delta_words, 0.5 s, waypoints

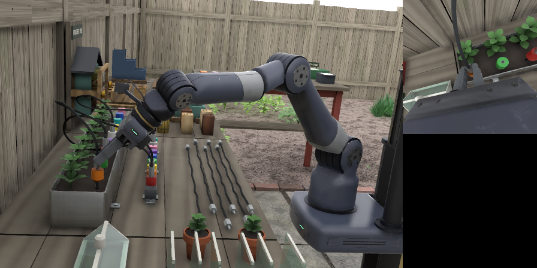R -199 321 938, -70 71 -6, -7 0 100, 15. Base. Camera 472, 2 26 97, 100 -7 0

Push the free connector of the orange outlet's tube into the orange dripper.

R left 2 down 30 away 1 tipaway 1 tipright 4 close 15 B500500500
